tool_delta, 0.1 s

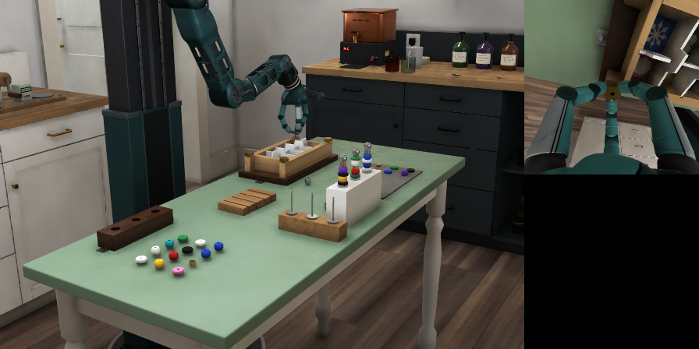R 104 551 2252, -1 100 0, -76 -1 -65, 21, tips 0 -17 152, 17 10 152, -16 9 152. Base. Camera 644, -1 30 95, 100 2 0

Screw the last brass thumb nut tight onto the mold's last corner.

R500500505500500500485t500508496i488493494m509496496 B500500500
